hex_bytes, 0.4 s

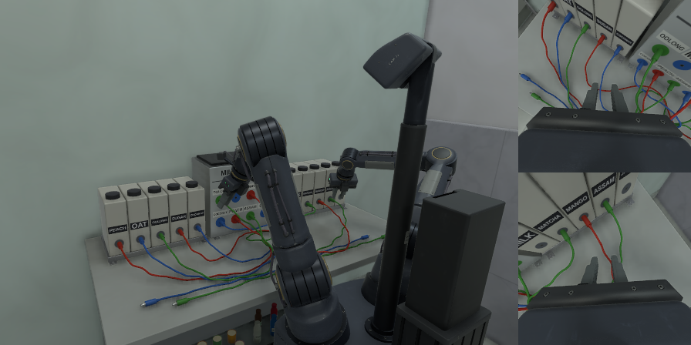R 359 488 1376, -1 87 50, 100 0 3, 24. L -110 416 1066, -43 87 25, 50 0 87, 24. Base. Camera 632, 1 27 96, 100 -3 0

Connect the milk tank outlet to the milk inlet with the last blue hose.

6338A06F0640806B07C798144158269C38084D8C8A800800800
